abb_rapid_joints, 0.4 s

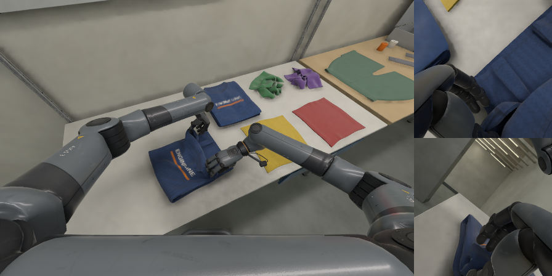R joints 28 47 -52 96 123 -65 -93, 385 -40 879, -20 48 -86, -35 78 52, 37, tips 17 20 123, 26 73 124, 6 73 124, -15 74 121. L joints 61 21 -69 62 67 -72 -15, 604 57 879, -21 48 -85, -35 77 53, 37, tips 17 -20 123, 26 -73 125, 6 -74 124, -15 -73 121. Torso joints 762. Base. Head 0 55. Camera 123 -1 1506, 57 0 -82, 0 -100 0
T_ROB_R: MoveAbsJ [28.4,47.2,-52.0,96.0,122.7,-64.9,-92.9], vmax, fine, tool0;
T_ROB_R: g_MoveTo 36.6;
T_ROB_R: Set_thumb [16.7,20.1,123.5];
T_ROB_R: Set_index [25.9,73.2,124.0];
T_ROB_R: Set_middle [5.6,73.1,124.2];
T_ROB_R: Set_ring [-15.0,73.7,120.7];
T_ROB_L: MoveAbsJ [60.7,21.4,-69.3,62.4,67.3,-72.2,-14.7], vmax, fine, tool0;
T_ROB_L: g_MoveTo 36.9;
T_ROB_L: Set_thumb [16.6,-20.2,123.3];
T_ROB_L: Set_index [25.9,-73.4,124.7];
T_ROB_L: Set_middle [5.6,-73.7,124.3];
T_ROB_L: Set_ring [-15.0,-73.4,121.1];
Set_torso [761.9];
Set_base [0.0,0.0,0.0];
Set_head [0.0,55.0];

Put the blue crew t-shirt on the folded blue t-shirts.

T_ROB_R: MoveAbsJ [32.9,52.4,-55.8,106.8,113.4,-58.9,-79.9], vmax, fine, tool0;
T_ROB_R: Set_thumb [16.7,19.6,123.4];
T_ROB_R: Set_index [26.1,72.9,124.0];
T_ROB_R: Set_middle [5.6,73.6,124.2];
T_ROB_R: Set_ring [-15.4,73.8,120.6];
T_ROB_L: MoveAbsJ [56.6,30.3,-65.4,75.9,68.1,-66.2,-13.1], vmax, fine, tool0;
T_ROB_L: g_MoveTo 36.8;
T_ROB_L: Set_thumb [16.9,-19.5,123.4];
T_ROB_L: Set_index [26.3,-74.2,124.3];
T_ROB_L: Set_middle [5.6,-74.0,124.0];
T_ROB_L: Set_ring [-14.7,-72.9,121.3];
